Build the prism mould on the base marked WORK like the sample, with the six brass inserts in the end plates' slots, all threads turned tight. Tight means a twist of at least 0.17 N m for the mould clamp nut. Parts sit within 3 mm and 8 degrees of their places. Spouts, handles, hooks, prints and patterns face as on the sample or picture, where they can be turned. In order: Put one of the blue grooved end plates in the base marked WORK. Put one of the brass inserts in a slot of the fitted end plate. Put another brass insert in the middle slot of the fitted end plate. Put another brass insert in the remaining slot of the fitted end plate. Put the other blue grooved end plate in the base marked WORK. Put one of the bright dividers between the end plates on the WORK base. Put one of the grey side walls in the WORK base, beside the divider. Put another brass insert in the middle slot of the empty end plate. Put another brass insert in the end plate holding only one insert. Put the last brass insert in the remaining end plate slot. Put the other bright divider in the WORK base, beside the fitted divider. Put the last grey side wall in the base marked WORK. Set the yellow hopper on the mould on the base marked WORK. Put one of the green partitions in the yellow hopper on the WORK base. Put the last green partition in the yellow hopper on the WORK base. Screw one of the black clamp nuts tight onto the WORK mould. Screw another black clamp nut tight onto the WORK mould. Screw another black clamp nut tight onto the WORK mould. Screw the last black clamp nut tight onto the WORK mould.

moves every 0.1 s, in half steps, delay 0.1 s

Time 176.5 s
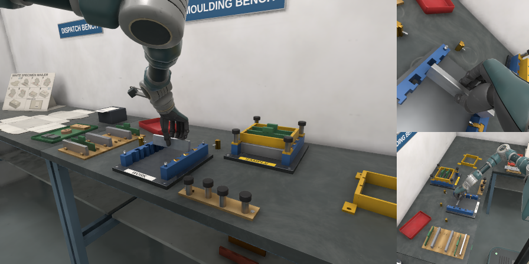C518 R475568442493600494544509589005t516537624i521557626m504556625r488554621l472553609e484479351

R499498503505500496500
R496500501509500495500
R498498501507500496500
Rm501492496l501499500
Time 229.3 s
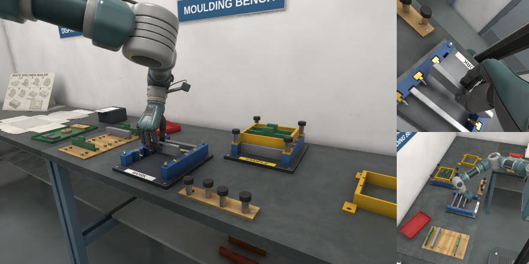C518 R468567430513598517461521410005t516538624i520559626m504557625r487554621l473553609e478488372

R494500494498500501500
R495498497495500504500
R497500499493500504500
R496500499495500504500
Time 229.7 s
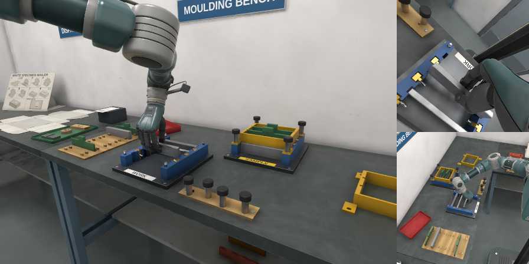C518 R468568430512598516460519410005t516538624i520559626m504557625r487554621l473553609e478489372

hold
R495496497
hold
R495498497498500501500
R498504501491500505500
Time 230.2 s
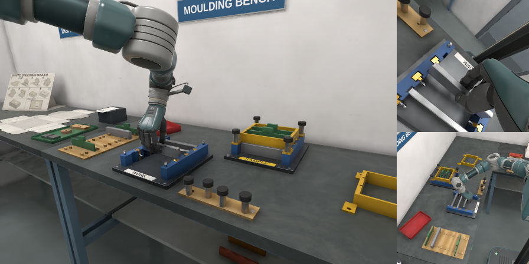C518 R468568430510599514460516410005t516538624i520559626m504557625r487554621l473553609e477489373

R499514503483500512500
R499522503483500512500
R499526503486500509500
R498520501491500505500
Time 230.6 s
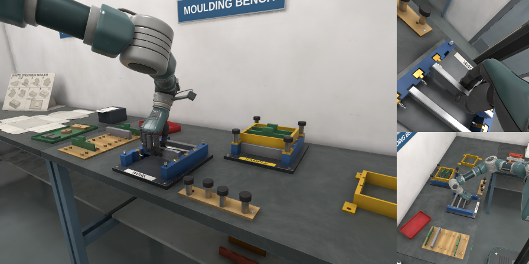C518 R468572431503600504459505409005t515538624i520559626m504557625r487554621l473553609e474492379

R497514499
R497508499498498501500
R497504499
hold
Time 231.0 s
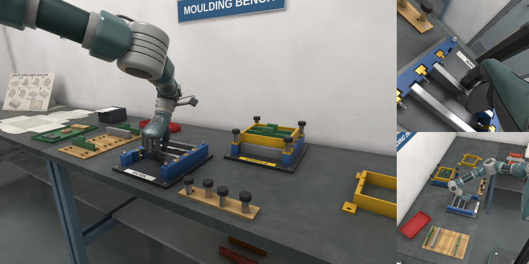C518 R469576431501600500459501409005t515538624i520559626m504557625r487554621l473553609e471494382

hold
R497504499t497517493i500486494m500494497r501497499
Rt501500500i500499500m500499500r500499500
Rt500499500i500501500m500501500r500501500l500501500
Rt500499500i500502500m500502500r500502500l500502500
